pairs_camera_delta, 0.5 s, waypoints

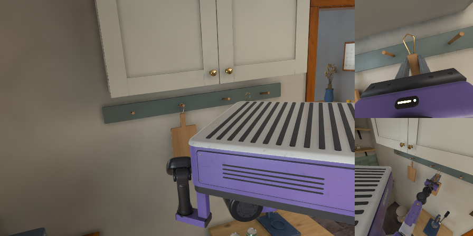R 397 -70 1430, -31 -51 81, 95 -15 27, 28. Camera 1888, -9 -96 -26

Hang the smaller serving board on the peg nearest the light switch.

position x=+149 y=-26 z=+55 rotation rx=-0.1 ry=+0.2 rz=+0.0 grip=-28
